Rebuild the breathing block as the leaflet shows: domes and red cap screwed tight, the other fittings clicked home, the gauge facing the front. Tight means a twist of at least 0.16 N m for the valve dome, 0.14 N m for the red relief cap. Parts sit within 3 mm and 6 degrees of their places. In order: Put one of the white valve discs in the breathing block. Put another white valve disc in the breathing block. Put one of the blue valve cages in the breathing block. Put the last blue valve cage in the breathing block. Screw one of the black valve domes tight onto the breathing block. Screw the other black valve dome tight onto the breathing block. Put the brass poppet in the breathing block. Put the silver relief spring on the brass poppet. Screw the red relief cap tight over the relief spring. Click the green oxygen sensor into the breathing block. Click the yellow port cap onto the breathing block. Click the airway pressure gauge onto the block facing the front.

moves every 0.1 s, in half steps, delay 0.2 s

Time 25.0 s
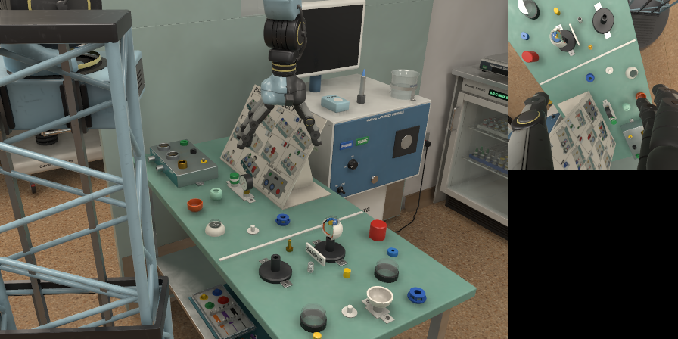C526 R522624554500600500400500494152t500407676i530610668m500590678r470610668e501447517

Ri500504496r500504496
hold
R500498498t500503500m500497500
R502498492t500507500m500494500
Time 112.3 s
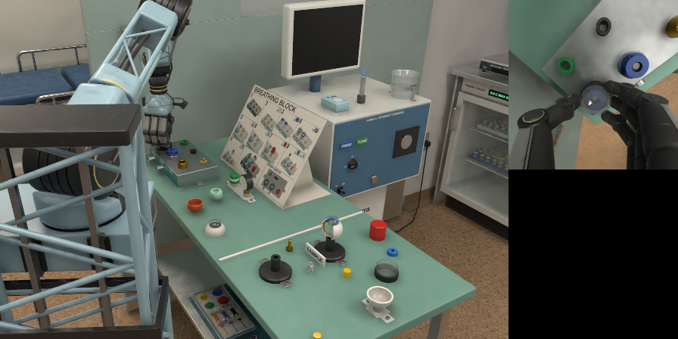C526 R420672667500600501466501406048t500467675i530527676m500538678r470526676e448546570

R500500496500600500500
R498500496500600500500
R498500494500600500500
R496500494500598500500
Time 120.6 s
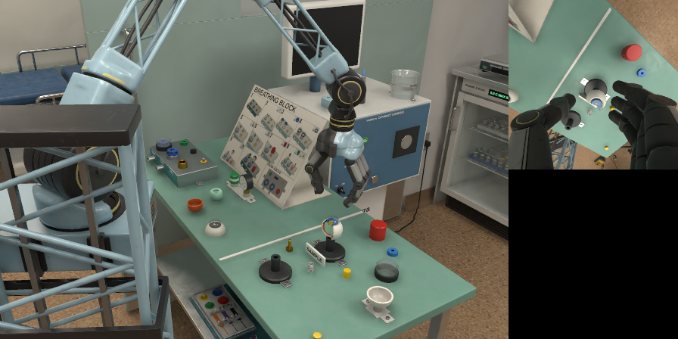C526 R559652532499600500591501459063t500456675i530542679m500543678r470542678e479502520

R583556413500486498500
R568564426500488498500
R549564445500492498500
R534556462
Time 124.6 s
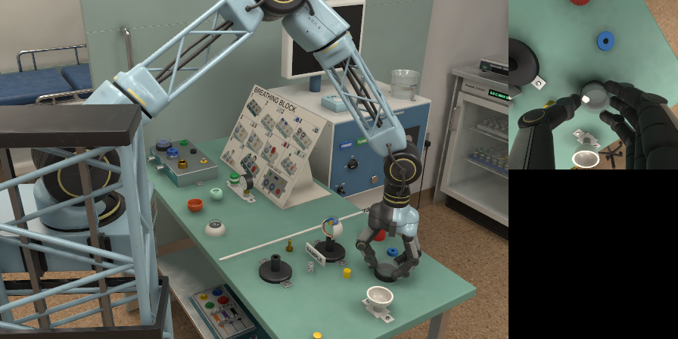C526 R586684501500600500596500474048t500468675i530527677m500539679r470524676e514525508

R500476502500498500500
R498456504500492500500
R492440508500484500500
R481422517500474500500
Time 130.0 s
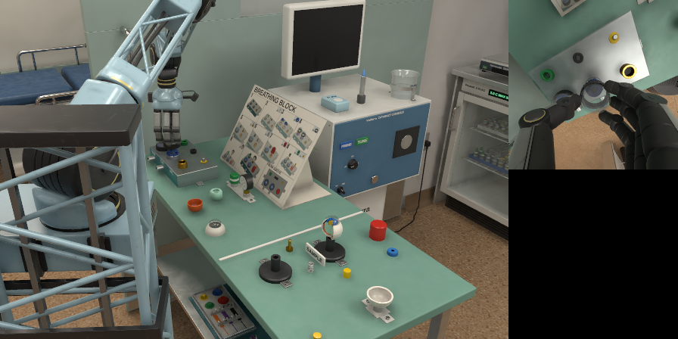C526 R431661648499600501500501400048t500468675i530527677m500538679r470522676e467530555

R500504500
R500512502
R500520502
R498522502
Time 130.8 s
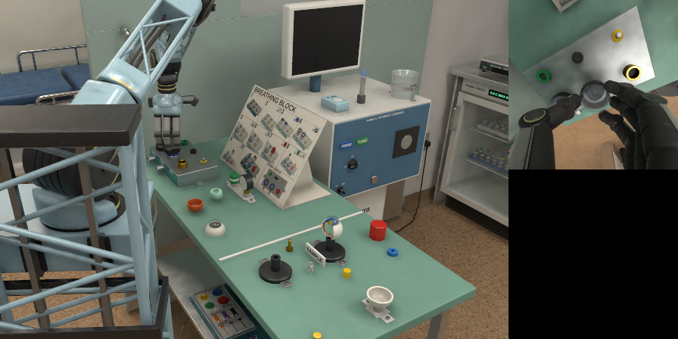C526 R430666648499600501501501400048t500468675i530527677m500538679r470522676e467533557

R502512500
R500508500
R500506500
R500504500
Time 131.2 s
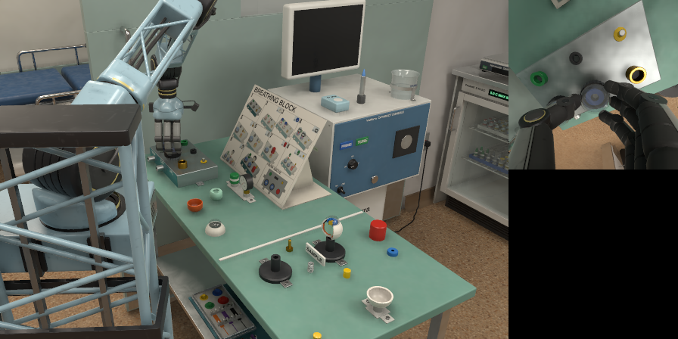C526 R430670648499600501501501400048t500468675i530527677m500538679r470522676e467535558

hold
hold
R500502500500540500500
R502502500500580500500
R502502500500602500500
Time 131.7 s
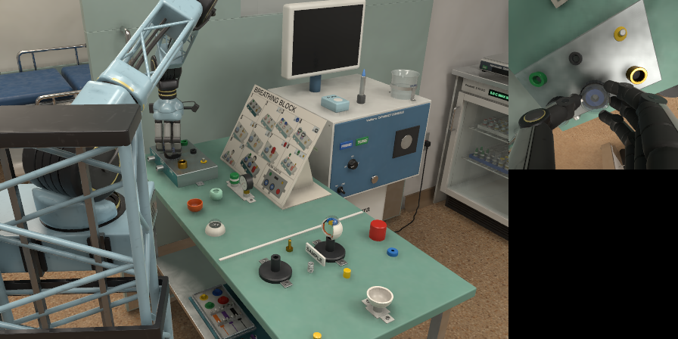C526 R430670648499600500501500400048t500467676i530526677m500538678r470522676e467536559

R500502498500604500500
R500502496500604500500
R500502496500604500500
R498502496500604500500
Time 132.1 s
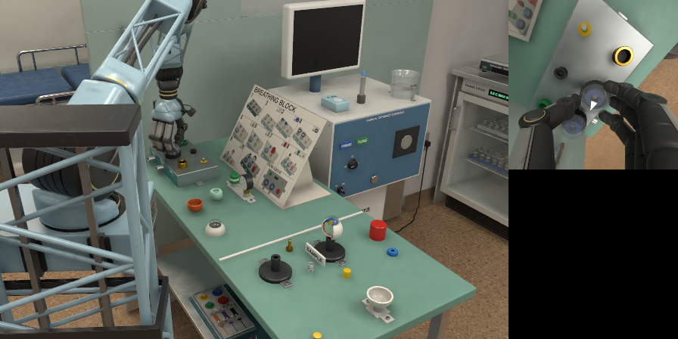C526 R431671648499600500444500417048t500467676i530526677m500538678r470522676e460532559

R498502496500604500500
R496502496500602500500
R494502494500602500500
R494502496498604500500
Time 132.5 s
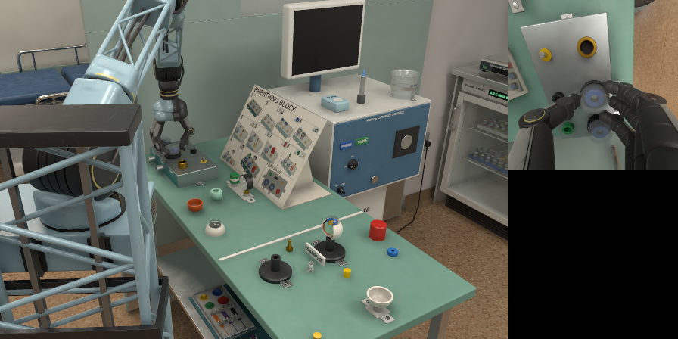C526 R432671648499600501403500475048t500466676i530525677m500537678r470522676e451528560

R492502496498604502500
R492502496500604502500
R490502495500602500500
R490502497498602500500
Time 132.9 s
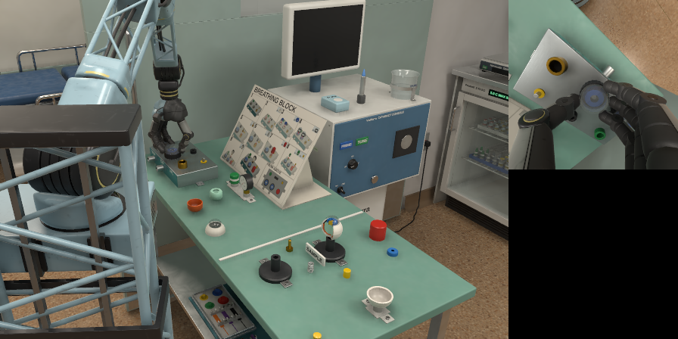C526 R432671648499600501411499545048t500466676i530525677m500537678r470522676e441525560

R488502497498602502500
R488502499500604502500
R488502499500604500500
R488500501500602500500
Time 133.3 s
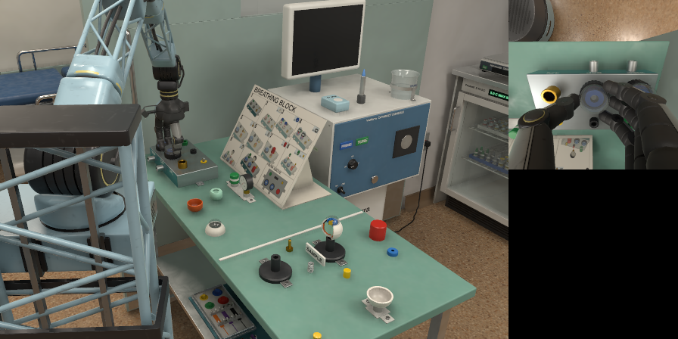C526 R432671647500600501462499592048t500466676i530525676m500537678r470522676e431524561

R488502503500602502500
R488502503500602502500
R488500505500604500500
R488500507500604500500
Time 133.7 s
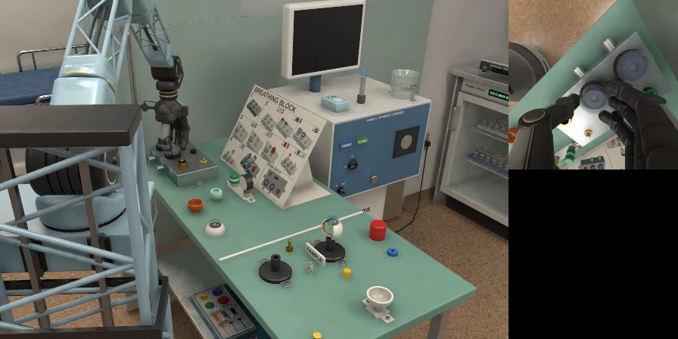C526 R432671646500600501532499595048t500466676i530525676m500537678r470522676e421524561

R488500507500602500500
R492500508500602502500
R492500508500602502500
R494500508500604500500
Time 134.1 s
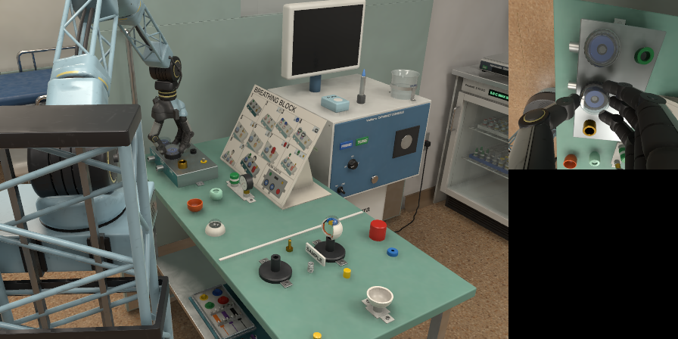C526 R431671646500600501587500550047t500467676i530525676m500537678r470522676e411526562

R494500508500604500500
R496500508500602500500
R498500508502602502500m500479495
R498500506502602502500
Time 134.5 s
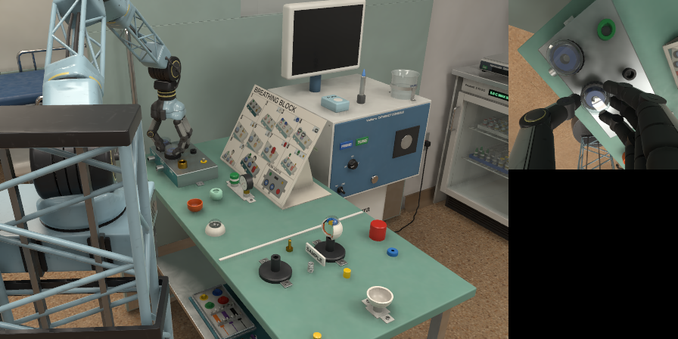C526 R430671647500600500598500481047t500468676i530525676m500538679r470522676e401529562

R498500506500604502500
R498500506500602502500
R498500504500600500500
R500500502500598500500
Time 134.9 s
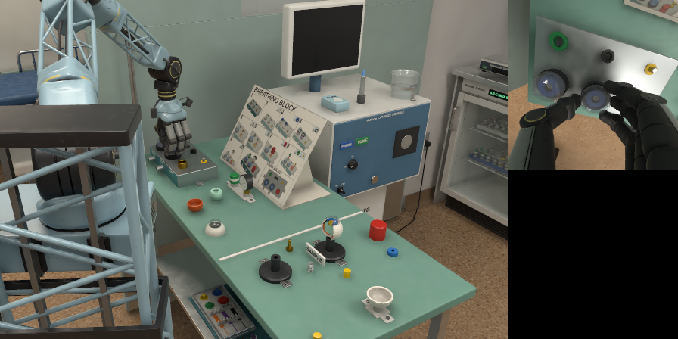C526 R430671647500600501569501427047t500468676i530525677m500539679r470522676e393533563

R498500502500594502500e460528502
R498500502502566502500
R496500500502532500500
hold
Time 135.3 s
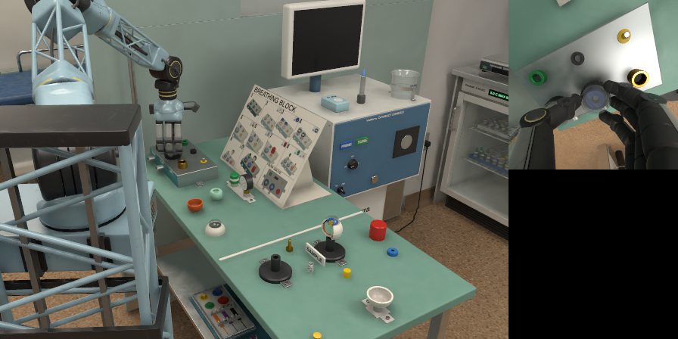C526 R431671648500600500498500400047t500468676i530525677m500539679r470522676e385539563

hold
R496498500t500512497i500498500m500483496
R496498502500500500500t500505499i500499500m500493499
R496496502t500499500i500501500m500500501
Rm500501500r500501500
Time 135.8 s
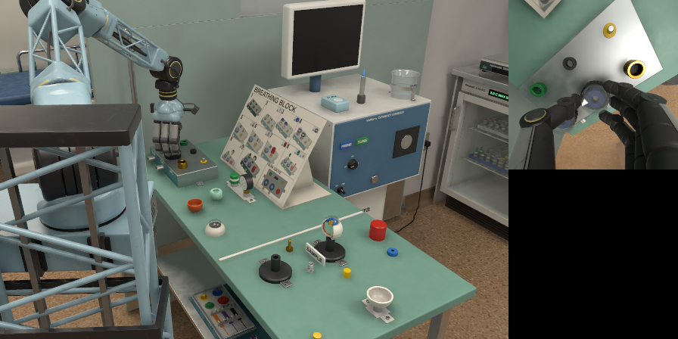C526 R431671648500600501484501401047t500468676i530525677m500538678r470522676e383540563

R496494500502488500500t500499500i500501500r500502500
R496492500500472500500t500499500i500501500m500500499
R496490500500444500500t500498499i500502499m500501499r500503500
R496490500500420500500t500493500i500507500m500506500r500508501
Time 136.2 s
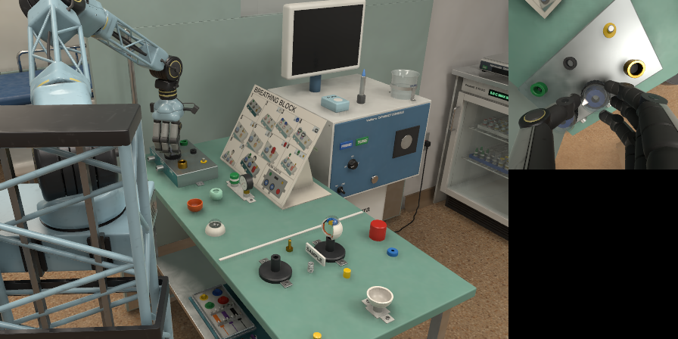C526 R431671648500600501485501401051t500466676i530527677m500541679r470523676e383540563

R498492500500404500500t500490500i500513500m500508500r500515501
R500496498500402500500i500514501m500507500r500515501
R500500498500402500500i500508501m500503500r500511501
R498500498502402500500r500506501
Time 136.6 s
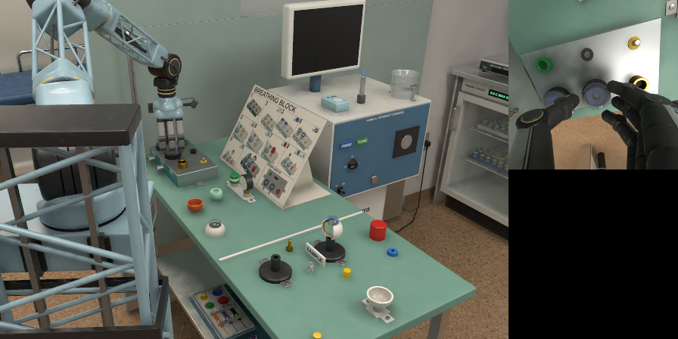C526 R430669648500600501534501406060t500461676i530534677m500545679r470530677e388535562

R498500498500402500500m500498500
R498500498500402500500m500497500
R500500498500402500500m500497500
R502500498502402500500m500497500
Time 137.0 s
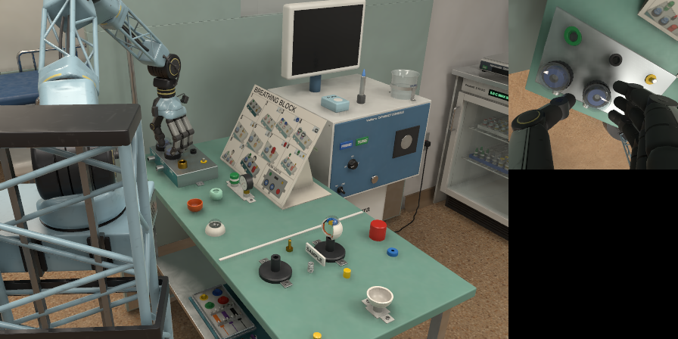C526 R430669648500600501586501449069t500456676i530542678m500548678r470541678e397530562

R500498496500404500500m500497500
R500500496500404500500m500497500
R500500498500402500500
R502500498500402500500
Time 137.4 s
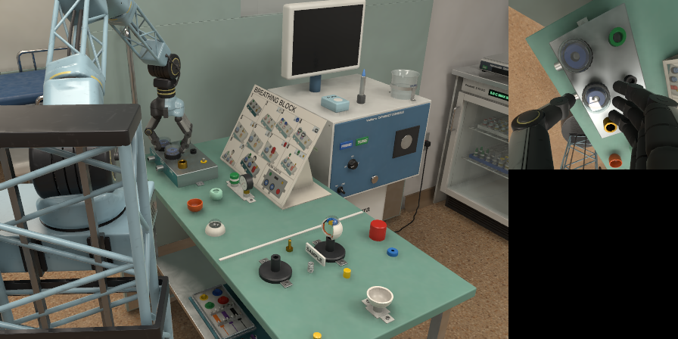C526 R430669647500600501599500515065t500456676i530542678m500545678r470541678e406526561

R502500498500402500500
R502500498500404500500
R502500498500404500500
R502500498500402500500
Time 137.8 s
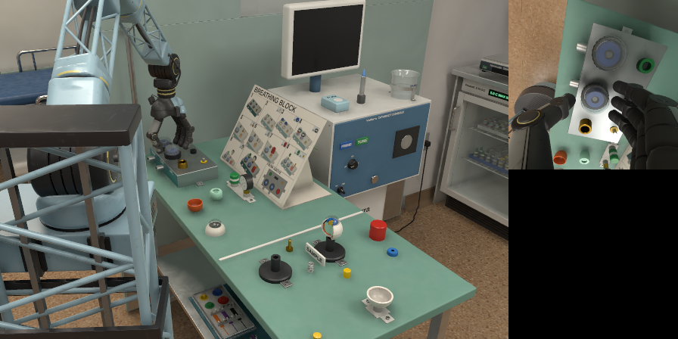C526 R430669647500600501567500574064t500456676i530542678m500543678r470541678e415524561

R502500498500402500500
R496500500500402502500
R482500501500398502500i500495500
R488498501500398500500i500497500
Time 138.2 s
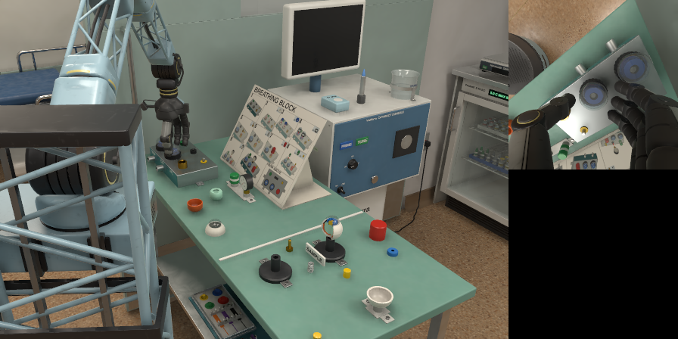C526 R433669647500600501507499600064t500456676i530547678m500543678r470541678e425523560

R502500500500400500500i500499500
R508500500500402500500
R504500500502402500500
R502500500502402500500
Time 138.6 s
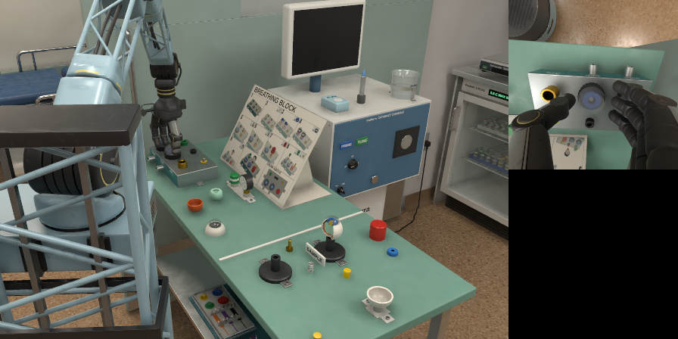C526 R430669647499600501441499581064t500456676i530542678m500543678r470541678e434523560

R502502500500402500500r500501500
R500502502500404500500
R500500504500404500500r500502500
R502498502500402500500r500501500
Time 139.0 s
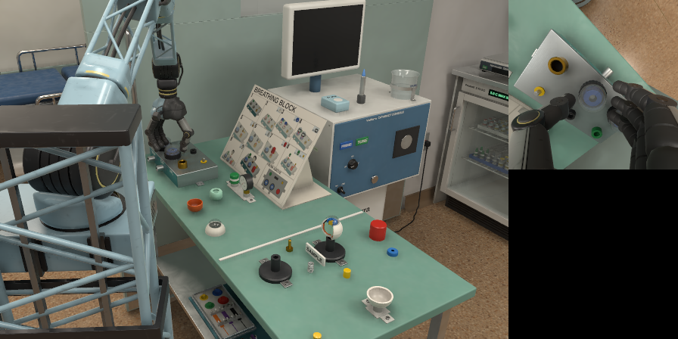C526 R431669647499600501403499525064t500456676i530542678m500543678r470541678e444525559

R500498502500402500500
R498502502500402500500
R498504502500402500500
R500504502502402500500
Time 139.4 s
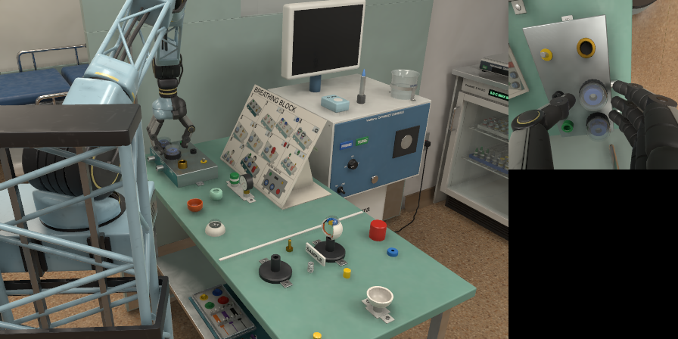C526 R431669648499600500409500458064t500456676i530542678m500543678r470542678e453528559

R498506500502404500500
R498508500500406500500
R498508500500418500500
R498510500500436500500
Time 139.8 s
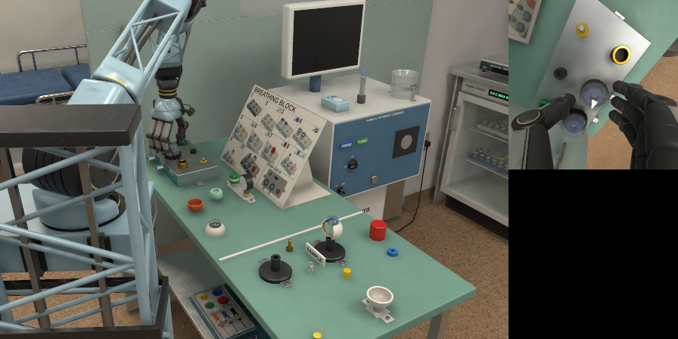C526 R431670648500600501456500410064t500456676i530542678m500543678r470542678e461532559

R500504500502464500500
hold
R500500500
hold
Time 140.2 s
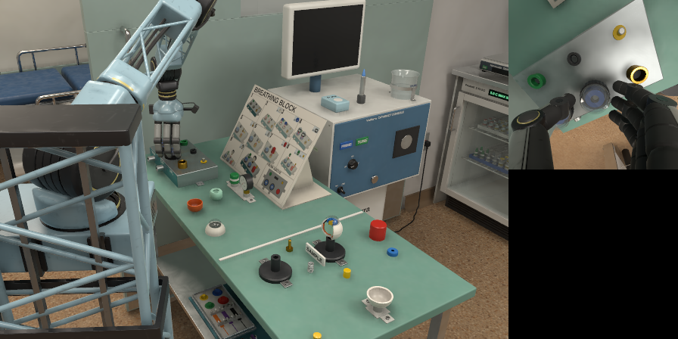C526 R430671648500600501500501400064t500456676i530542678m500543678r470542678e466536559

hold
Rt500504500i500496500m500496500r500497500
Rt500507500i500493500m500492500r500493500
Rt500510500i500490500m500489500r500490500
Rt500512500i500489500m500488500r500488500
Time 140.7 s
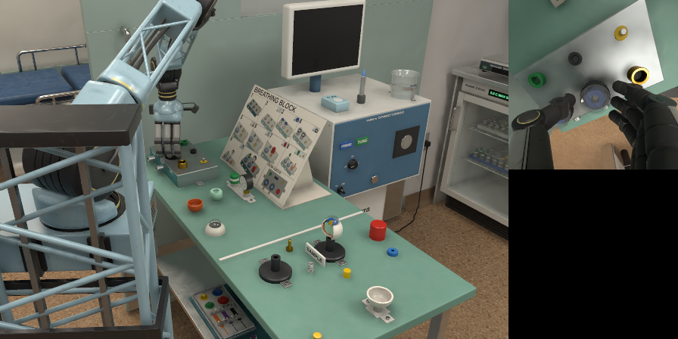C526 R430672648500600501501501400061t500457676i530541678m500541679r470541678e467536559

Rt500502499i500500499m500498499r500501500
Rt500505498i500500499m500496498r500501499
Rt500511496i500498499m500492497r500499499
Rt500513496i500495499m500490498
